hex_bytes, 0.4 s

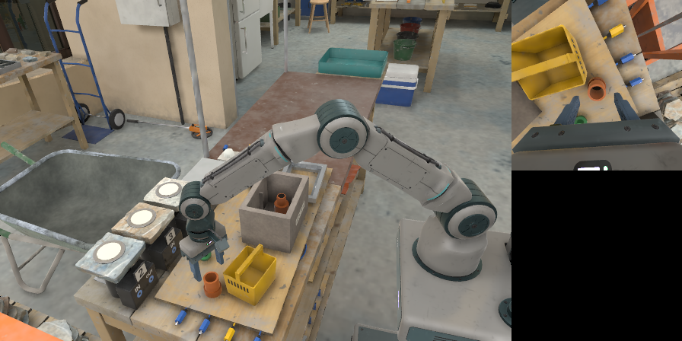R -164 761 668, 1 100 0, -70 0 -71, 64. Base. Camera 867, -3 57 82, 100 6 0

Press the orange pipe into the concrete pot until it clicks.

7F88049FC8008008006A5800800800
